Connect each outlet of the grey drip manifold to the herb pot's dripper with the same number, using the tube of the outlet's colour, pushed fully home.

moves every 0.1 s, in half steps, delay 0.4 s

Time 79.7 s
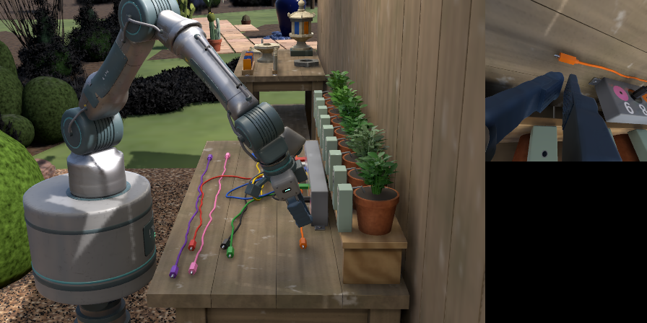C519 R529644558538590522493479597006e445534598

R523536514501506498500
R518532510
R510524509500502500500
R492516510500502500500
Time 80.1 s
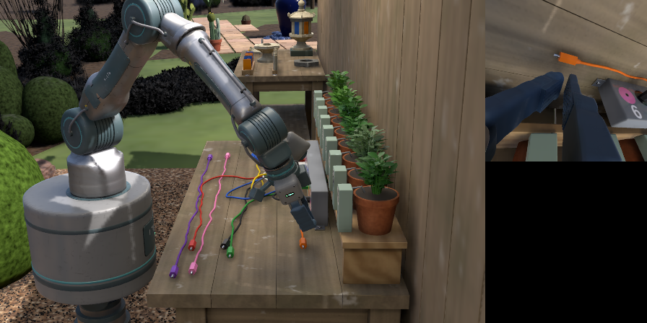C519 R532649559538590520496479598006e448537598

R475510513
R460502514
R450498517
R448498519
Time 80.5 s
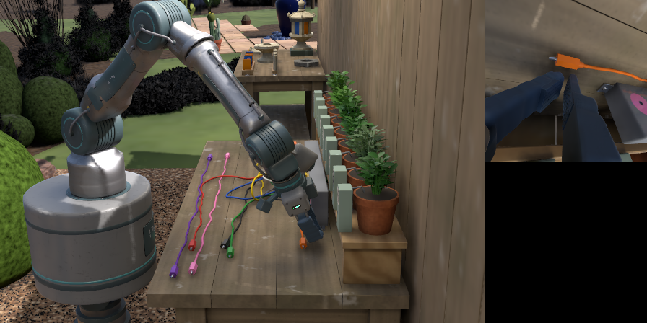C519 R535655561539590520498479598006e451539597

R448498517
R453498514
R463498511
R479498508
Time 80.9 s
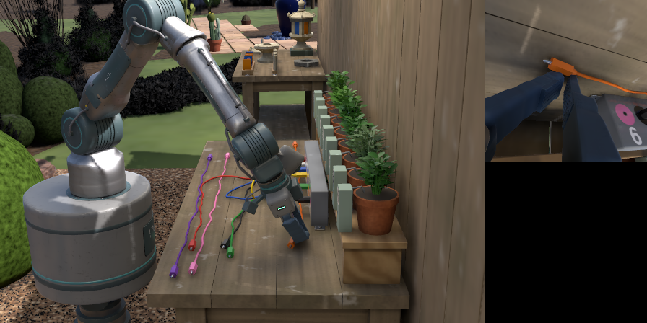C519 R525656564540590519499479598006e446534599

hold
hold
hold
hold
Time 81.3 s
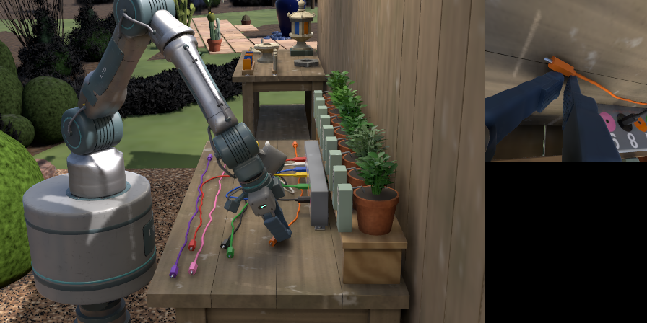C519 R518656566540590520499479598006e442532600

hold
R499496504
hold
hold
hold
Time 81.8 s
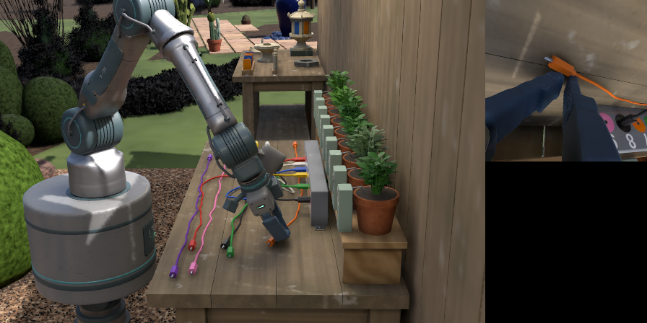C519 R517656566539590520499479598006e442531600

R497480501500500500516
R497462501500502500500
R496454499499514502500
R496458499501528504500
R495472496502540507500
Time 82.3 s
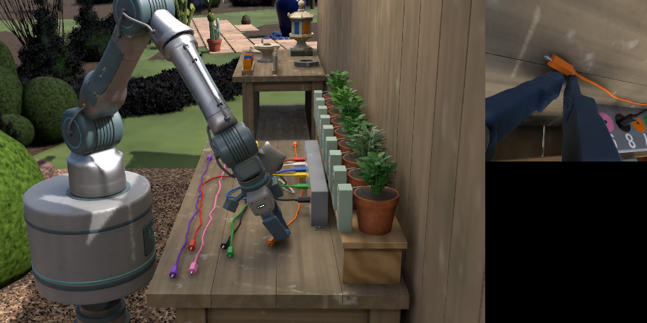C519 R518656566539590520499479598006e442531600

R494486494503548509500
R494494494503552509500
R494494494505552510500
R494494494506552508500
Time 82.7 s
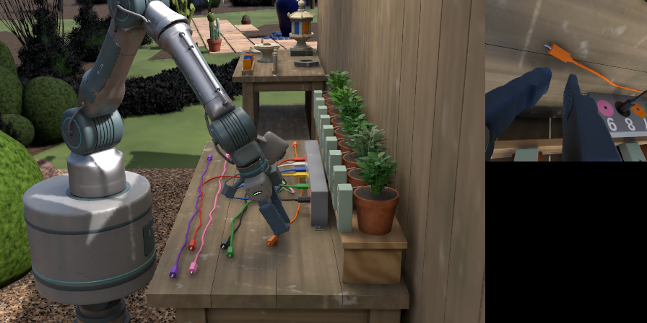C519 R517648566540590516510479597022e438527605

R494494494506554508500
R491492495508554507500
R491492495508554507500
R491494495509554505500
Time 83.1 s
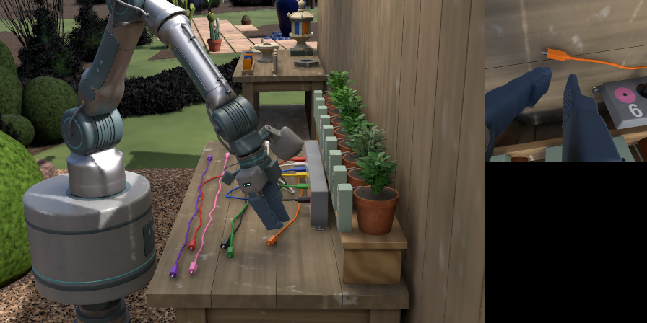C519 R516646564536593503550478584022e437524610

R493494496509554505500
R493494496511554504500
R493494496512554502500
R491494495510554501500
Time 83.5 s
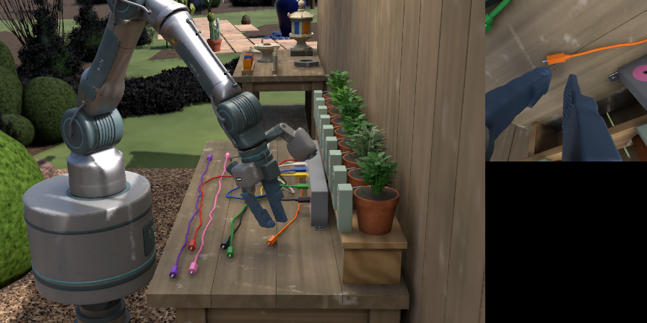C519 R515646562529595495580478555022e437523612

R492492498510554501500
R492492498511554499500
R493494496509552499500
R493494496507544498500
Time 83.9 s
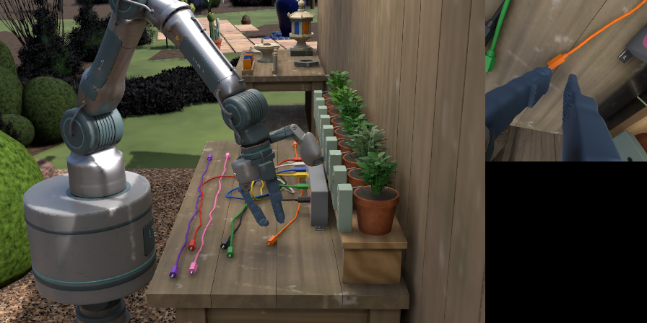C519 R514645561525597493595477522022e438523612

R496494499507536498500
R496494501505528497500
R496496501503520497500
R497496501503510499500
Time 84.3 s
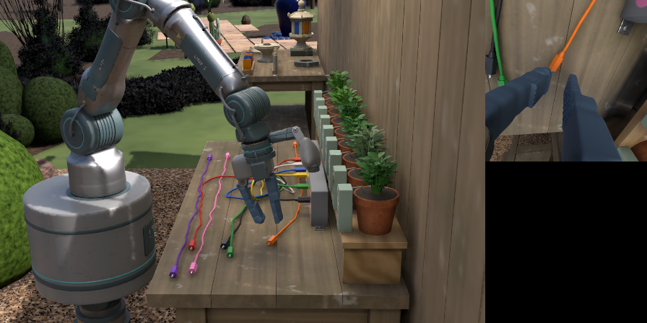C519 R512644560521597490595478477022e438523612

hold
hold
hold
R502512507
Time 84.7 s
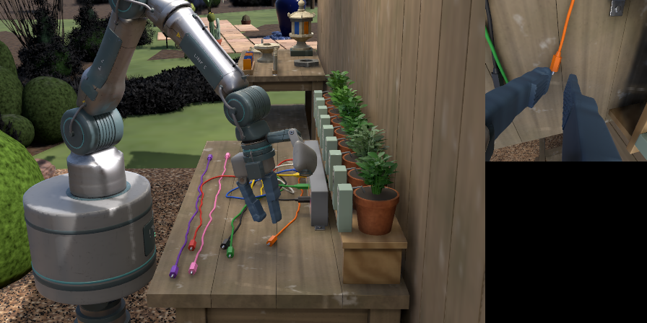C519 R512644559521597490589477460022e438523612

R506530515
R508542520
R508544520
R506540515
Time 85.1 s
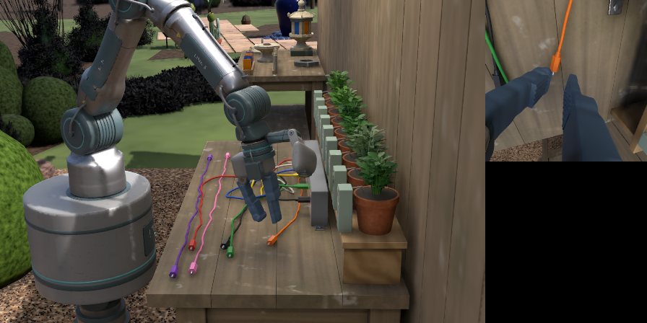C519 R512644559520598491588478458022e438523612

R503530509
R501524504
R499518502
R497510501
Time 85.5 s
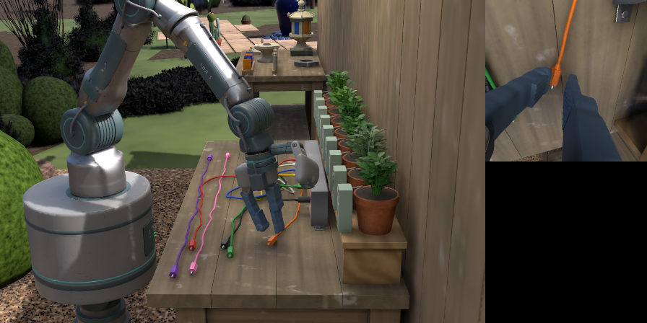C519 R514652563520598491588478458022e442526611

hold
R497500501498500499478
hold
hold
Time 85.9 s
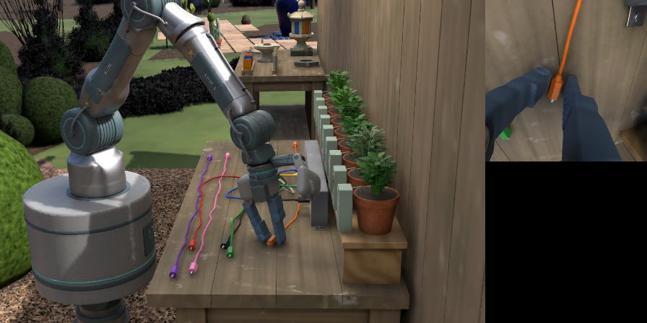C519 R514658564520598491588478458022e445529609

hold
hold
hold
hold
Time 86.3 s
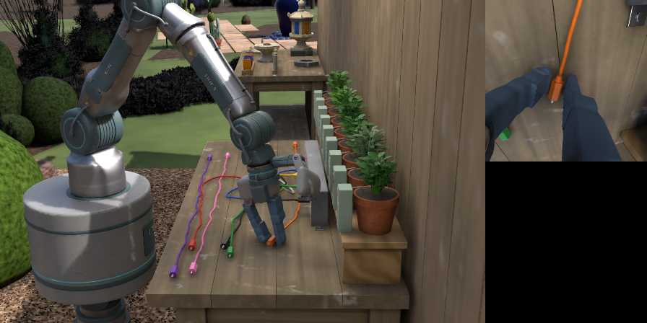C519 R514658564520597490588478458021e445529609

hold
R491484503
R482468505
R474450508500492500500
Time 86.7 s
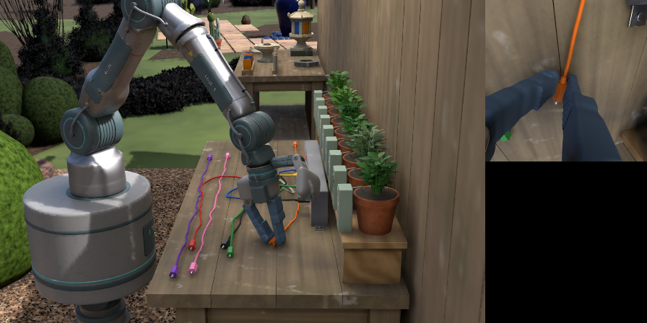C519 R514659564520597490588477459012e445529609

R473444512500482500500
R479454520500468500500
R487470525502456501500
R490480530502446501500
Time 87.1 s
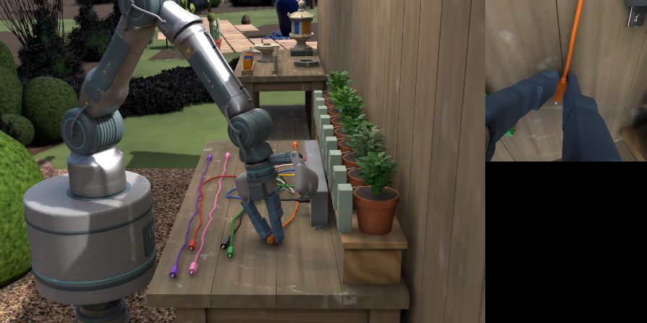C519 R513656564520597490588477459012e443527611

R489482532500442500500
R489480534500440500500
R489480534500440500500
R489480532502440501500
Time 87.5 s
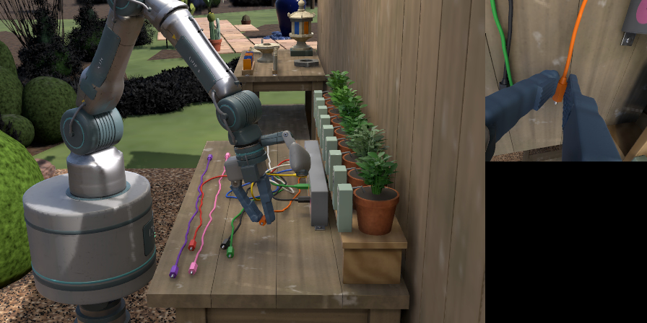C519 R508647568522597495595477480012e436522614

R489480532502442501500
R489480532500442500500
R489480534500440500500
R489482539499440502500
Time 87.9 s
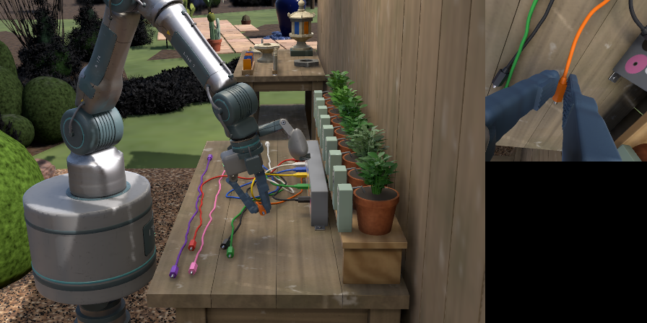C519 R506643574522597505595477523012e433520616

R492486544501440503500
R497490554502440501500
R500494563500442500500
R505502573500444500500
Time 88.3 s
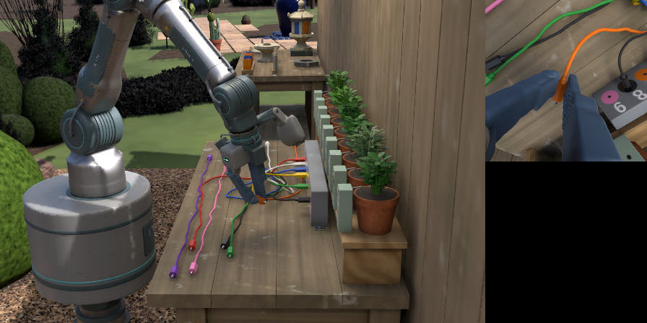C519 R504639582517597515572477566012e431518618

R513508582502448501500
R528518583502456501500
R537526579500466500500
R541530566500480500500
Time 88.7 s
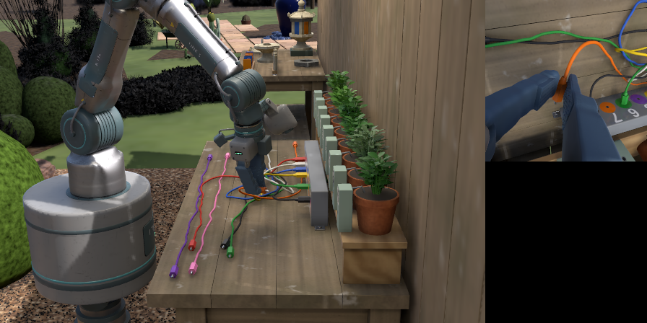C519 R504637592510598520541478588012e432518621

R541528549
R533524534
R522518522501500498500
R511506512
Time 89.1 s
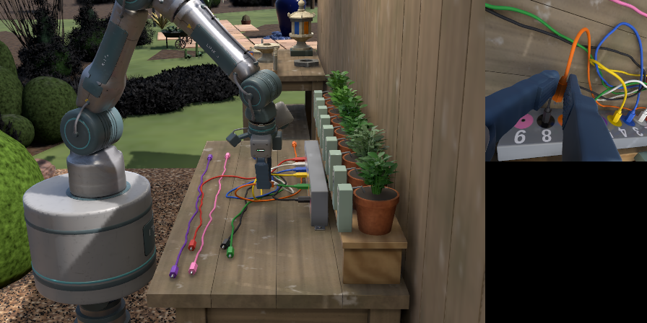C519 R510643611501598522508478597012e441521626

R503500505501500498500
hold
hold
R511504497
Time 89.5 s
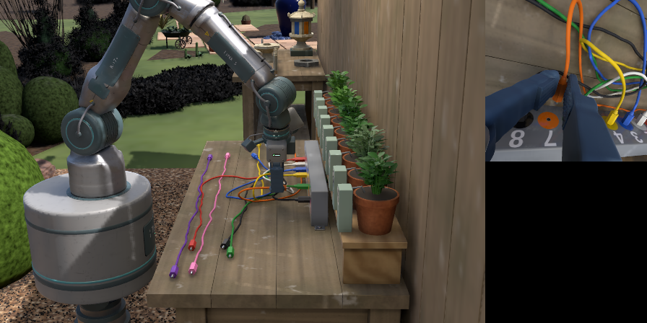C519 R517647617501598522506478597012e446523627

R525508495
R531510495
R531508495
R528504497
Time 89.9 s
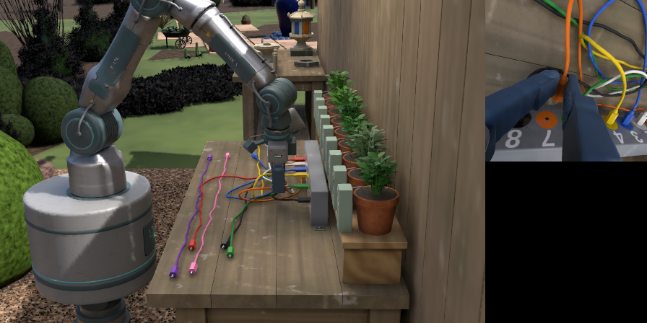C519 R517648618501597522506478597012e446524627

R523500499
R517498499
R513498500
R513498500
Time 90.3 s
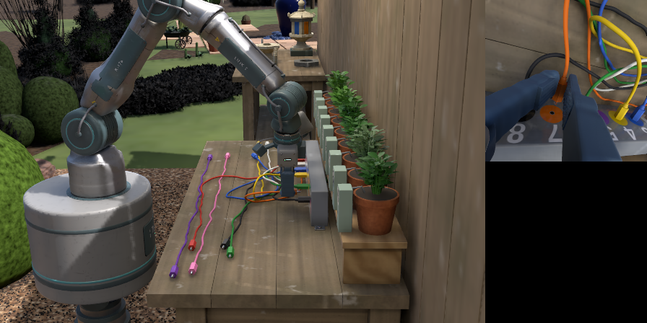C519 R524650617501597522506478597012e452527626

R515498499
R517498499
R520498498
R526498498
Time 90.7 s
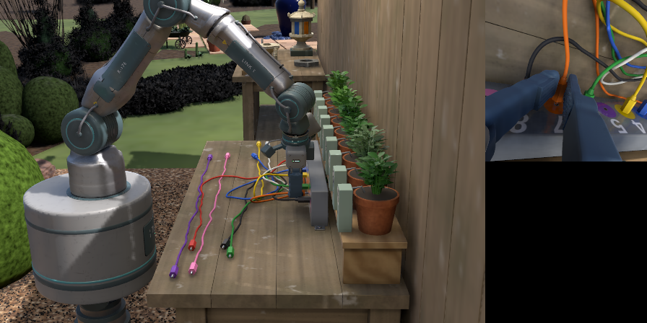C519 R528651617501597523506477597012e455530625

R528498497
R524496497
hold
R513496498
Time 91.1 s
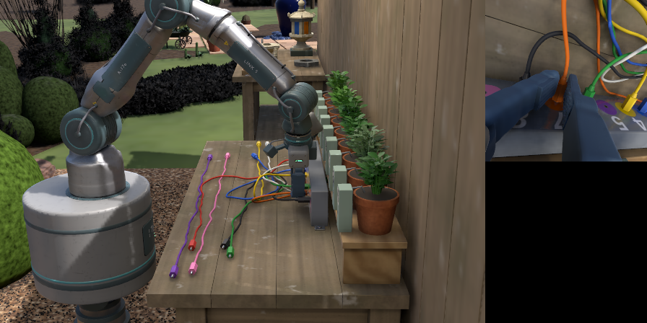C519 R529651616501597523505477597012e456531625

R504496499
R498496499
R494496500
hold
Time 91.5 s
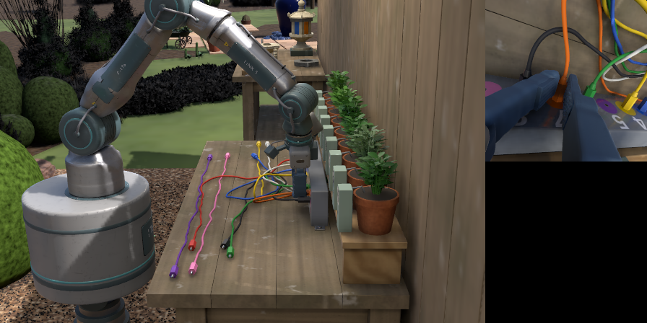C519 R530651616502597523503477597012e457531625

hold
R494496500
R491496501
hold
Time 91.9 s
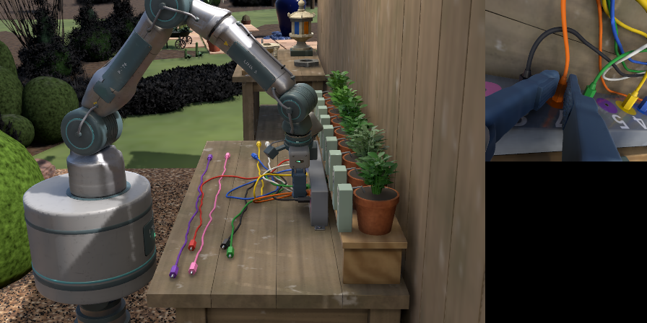C519 R530651616503597523504477597012e456530625

hold
R497496501500500500500
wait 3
R497498501
hold
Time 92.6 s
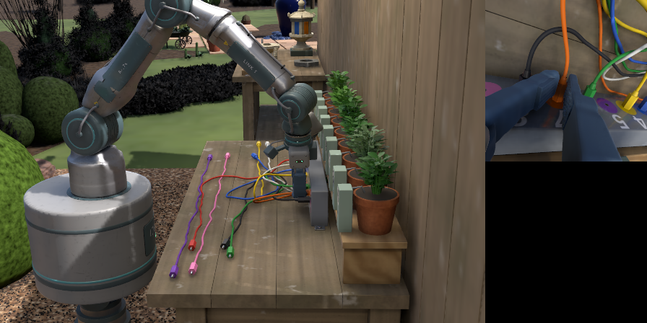C519 R530651616504597523504477597012e455530625

hold
hold
R497498501500500500510
R494496500499502502500
R492496499498502506500
R492496499
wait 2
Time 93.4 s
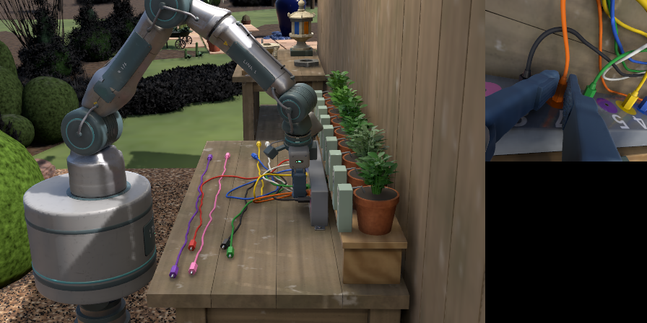C519 R530651616503597523505477597021e455530625

R496492501
R487480500500502500500
R476466496500504500500
R462454488500506500500
R451450476500510500500
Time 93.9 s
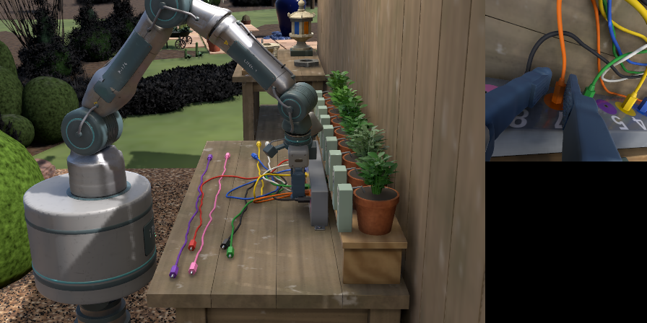C519 R529650616501597523505477597022e455530625

R437450454498520499500
R426456436497528501500
R423466420499538502500
R424478410499548502500
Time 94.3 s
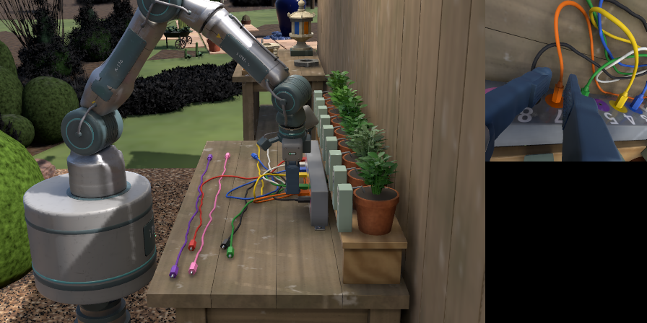C519 R523643614502597523509477597022e446524626

R426488404497554503500
R429496401497558503500
R430500399497560503500
R430502397497562503500
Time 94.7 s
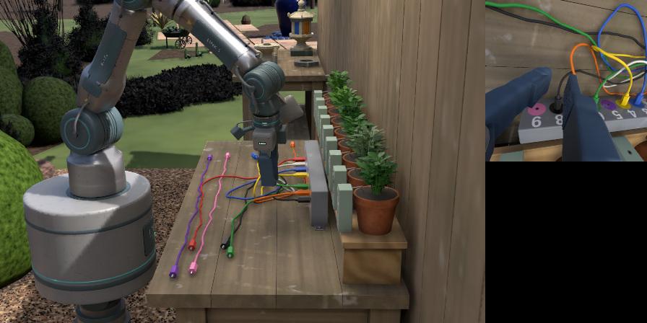C519 R510635601507597521528478593022e435519624

R430502397495562503500
R430502397495562503500
R432502398497562503500
R436506399497560503500
